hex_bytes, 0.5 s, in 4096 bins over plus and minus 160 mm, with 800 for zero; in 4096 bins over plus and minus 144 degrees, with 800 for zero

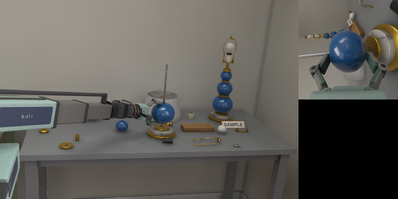R 87 573 1701, 83 19 53, -14 98 -12, 93. Base. Camera 1412, 2 29 96, 100 -7 0

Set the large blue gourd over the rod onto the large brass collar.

7FD84E81080080080022E800800800
